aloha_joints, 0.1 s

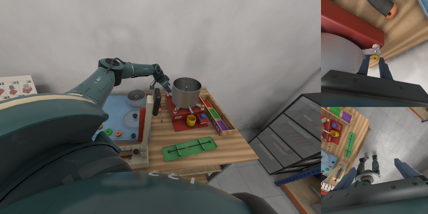R joints 157 35 -121 90 -39 105 -134, 370 -193 1387, 0 0 -100, 0 -100 0, 110. L joints 86 47 -112 46 -54 44 141, 657 437 972, 48 -21 -85, 41 91 0, 27. Torso joints 490. Base. Head 39 43. Camera 94 53 1423, 57 47 -68, 63 -77 0
[1.503, 0.825, -1.949, 0.800, -0.937, 0.764, 2.456, 0.24, 2.740, 0.606, -2.114, 1.566, -0.675, 1.824, -2.333, 1.00, 0.490, 0.000, 0.000, 0.000, 0.687, 0.747]

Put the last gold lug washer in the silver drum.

[1.480, 0.816, -1.940, 0.781, -0.927, 0.756, 2.440, 0.00, 2.740, 0.606, -2.114, 1.566, -0.676, 1.824, -2.333, 1.00, 0.490, 0.000, 0.000, 0.000, 0.688, 0.747]
